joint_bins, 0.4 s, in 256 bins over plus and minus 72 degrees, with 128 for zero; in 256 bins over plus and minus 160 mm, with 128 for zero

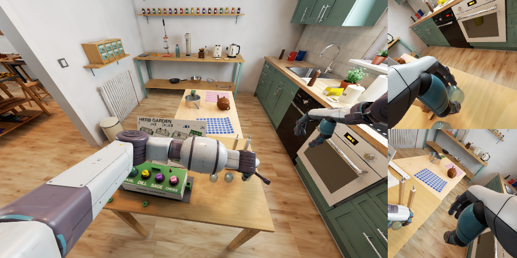R joints 109 85 -90 122 74 -60 31, 597 -404 344, 0 0 -100, 98 18 0, 45, tips 21 25 153, 34 90 155, 9 91 155. L joints 80 13 -95 101 30 -67 66, 575 -234 58, 0 0 -100, -84 54 0, 40, tips 22 -27 153, 34 -88 155, 9 -88 155. Torso joints 529. Base. Camera 162 10 714, 75 9 -65, 12 -99 0

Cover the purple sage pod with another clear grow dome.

128 128 128 128 128 128 128 97 128 128 128 128 128 128 128 128 128 133 144 131 147 134 125 126 55 128 128 128 128 128 128 128 128 128 128 128 128 128
